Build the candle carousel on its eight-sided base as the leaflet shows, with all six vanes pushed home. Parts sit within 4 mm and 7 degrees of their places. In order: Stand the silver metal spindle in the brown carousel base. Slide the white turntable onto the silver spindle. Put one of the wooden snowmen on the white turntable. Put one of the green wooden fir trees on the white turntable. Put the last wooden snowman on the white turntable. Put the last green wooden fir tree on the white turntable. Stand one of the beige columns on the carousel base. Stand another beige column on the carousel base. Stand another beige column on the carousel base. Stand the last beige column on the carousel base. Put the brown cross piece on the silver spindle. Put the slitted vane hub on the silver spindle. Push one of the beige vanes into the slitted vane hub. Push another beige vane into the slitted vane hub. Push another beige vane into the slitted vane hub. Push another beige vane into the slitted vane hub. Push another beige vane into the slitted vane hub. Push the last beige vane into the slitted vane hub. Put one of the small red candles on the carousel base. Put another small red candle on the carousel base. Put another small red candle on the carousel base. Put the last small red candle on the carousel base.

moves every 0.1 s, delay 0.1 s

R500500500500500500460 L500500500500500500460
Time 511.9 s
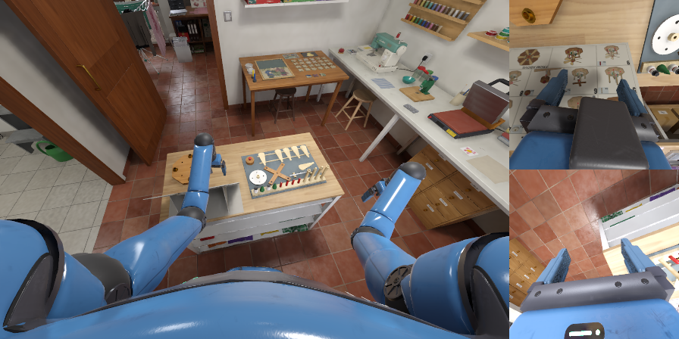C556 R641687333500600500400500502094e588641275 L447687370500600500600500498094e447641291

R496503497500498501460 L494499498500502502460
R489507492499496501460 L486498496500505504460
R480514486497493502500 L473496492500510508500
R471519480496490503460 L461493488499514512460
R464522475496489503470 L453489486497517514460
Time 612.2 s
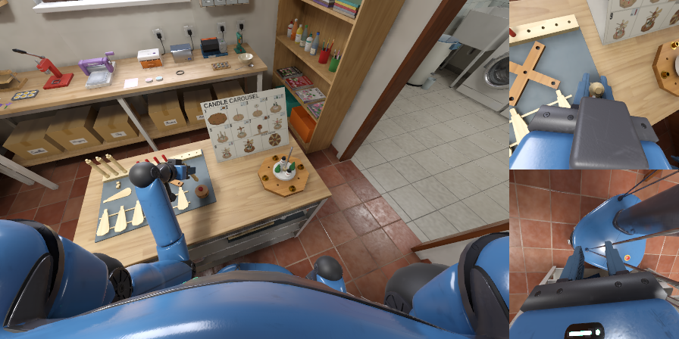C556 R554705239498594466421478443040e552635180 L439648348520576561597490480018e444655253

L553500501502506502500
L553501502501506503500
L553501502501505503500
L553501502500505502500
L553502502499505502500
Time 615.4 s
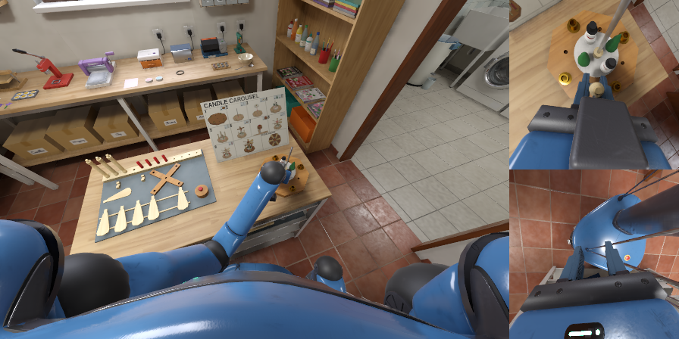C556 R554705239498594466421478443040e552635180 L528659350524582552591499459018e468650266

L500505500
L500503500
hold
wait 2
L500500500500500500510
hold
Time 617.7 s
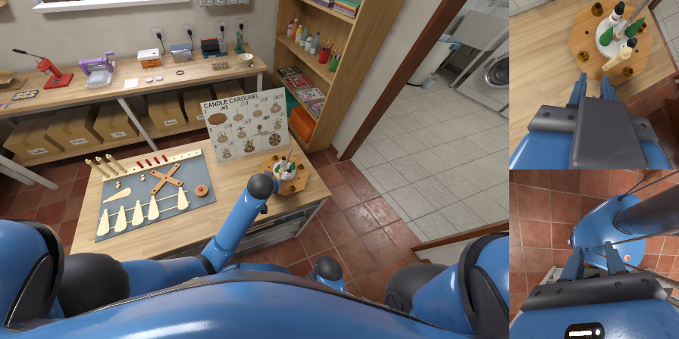C556 R554705239498594466421478443040e552635180 L509656338514581557598497479028e458654255

L443499505500481499500
L443500507499483500500
L443500508499485501500
L444500508500486501500
L444500508500487501500
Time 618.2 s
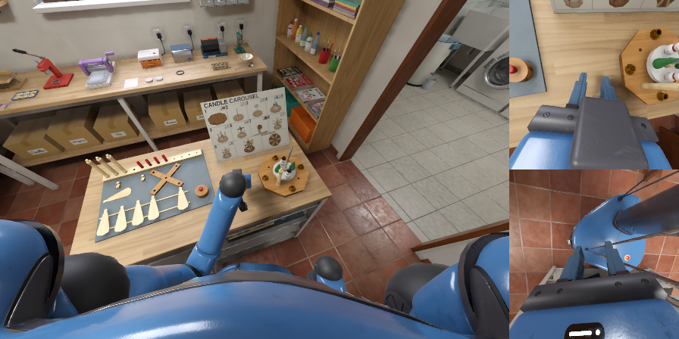C556 R554705239498594466421478443040e552635180 L475656342495581558599496513028e451656250

L444500508499488501500
L444501509499488501500
L445501509500489501500
L445500509500490501500
L445500509500490501500
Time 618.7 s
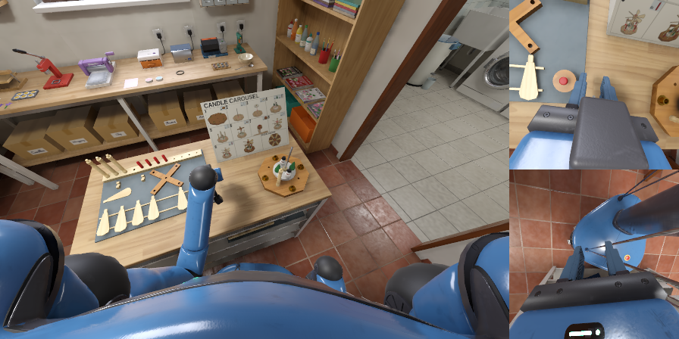C556 R554705239498594466421478443040e552635180 L448656346484582555595497532028e448656251

L444500510500490501500
L444501510499491501500
L445500510499492501500
L445500510500492501500
L445500510500492502500
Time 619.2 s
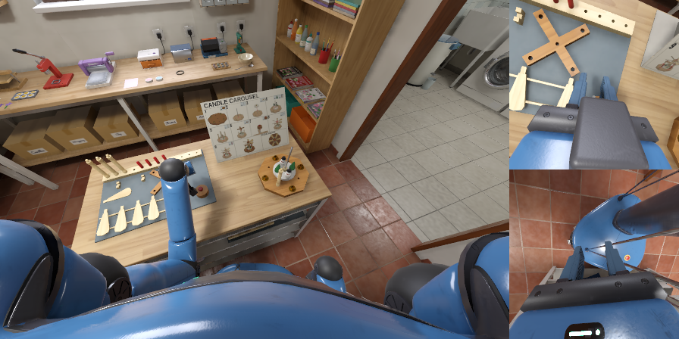C556 R554705239498594466421478443040e552635180 L418656350475583550588498548028e443655258

L445500509500492502500
L445500509500492501500
L444500509500493501500
L444500509500494501500
L445500509500494501500
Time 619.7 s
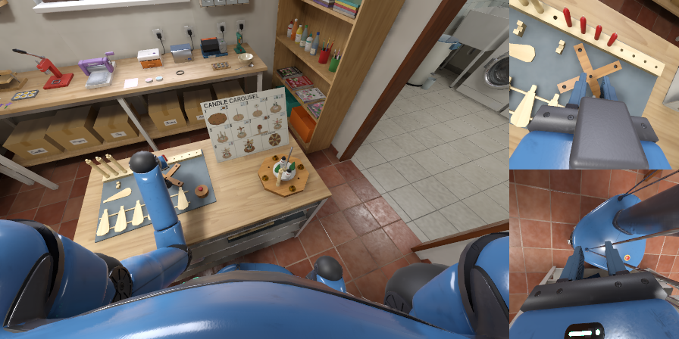C556 R554705239498594466421478443040e552635180 L387657355466582546580499560028e434651268

L445500508500494501500
L445500508500494501500
L445500508500494500500
L448500507500495500500
L452500506500496501500
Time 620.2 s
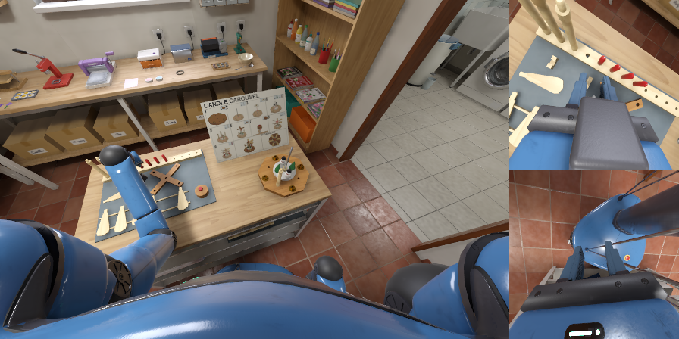C556 R554705239498594466421478443040e552635180 L357657359461582542573500569028e420644277

L464499505
L478499503500499501500
L489499502
L495499501500499500500
L498499501
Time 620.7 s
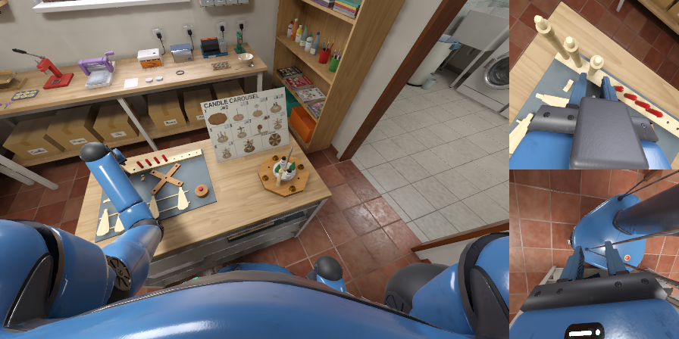C556 R554705239498594466421478443040e552635180 L344657360459582540570500571028e414640280

hold
hold
hold
hold
L496501503
L492503506
